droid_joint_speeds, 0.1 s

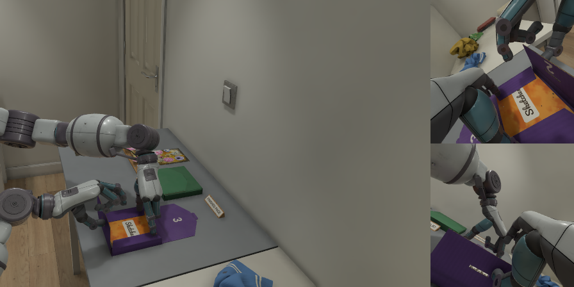R joints 25 14 -34 128 -39 -56 44, 638 -26 101, 68 0 -73, 73 -1 68, 39, tips 22 17 145, 22 100 146, 8 54 93. L joints 76 26 -54 82 82 -74 -50, 749 3 35, 0 -1 -100, 0 100 -1, 76, tips 26 9 151, 22 -121 155, 8 -54 93. Torso joints 464. Base. Camera 462 -886 713, 45 80 -40, 89 -45 9

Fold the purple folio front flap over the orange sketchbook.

[0.00, 0.00, 0.00, 0.00, 0.00, 0.00, 0.00, 0.67, 0.000, 0.000, 0.000, 0.000, 0.000, 0.000, 0.000, 0.000, 0.000, 0.00, 0.00, 0.00, 0.00, 0.00, 0.00, 0.00, 0.36, 0.000, 0.000, 0.000, 0.000, 0.010, -0.001, 0.000, 0.000, 0.000, 0.000, 0.000, 0.000, 0.00]
